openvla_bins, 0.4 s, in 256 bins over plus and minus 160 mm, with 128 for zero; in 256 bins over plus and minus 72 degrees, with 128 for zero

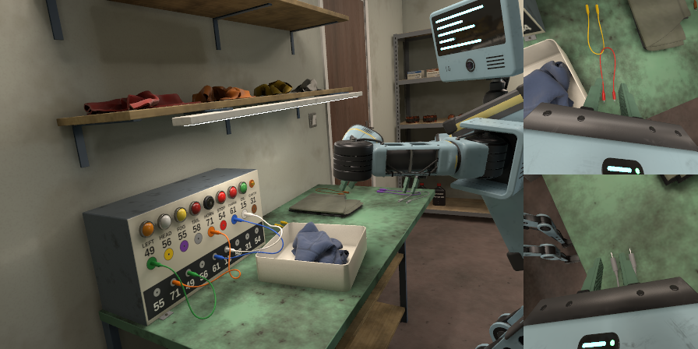R 688 75 1746, -35 92 -19, -65 -9 75, 30. L 310 42 1355, -17 72 67, 89 -18 42, 30. Base. Camera 560, -10 -97 -20

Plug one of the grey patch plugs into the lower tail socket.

135 145 136 129 125 125 69 128 128 128 128 128 128 70 128 128 128
